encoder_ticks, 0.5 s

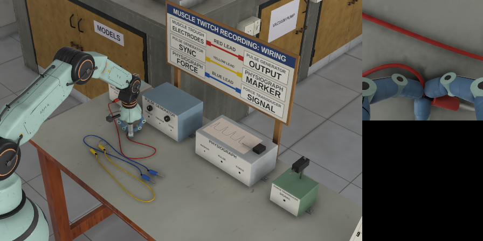R joints -14 61 67 2 41 -35, 612 168 0, 7 7 -100, 67 74 9, 4, tips 0 -8 132, 9 6 133, -11 6 133. Torso joints 289. Base. Camera -457 -1175 1308, 57 57 -59, 71 -71 1
1893,2740,2805,2068,2518,1645,4,0,-8,132,9,6,133,-11,6,133,289,0,0,2048

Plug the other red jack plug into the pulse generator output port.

1891,2681,2830,2067,2552,1648,0,0,-6,131,3,2,130,-6,3,130,289,0,0,2048
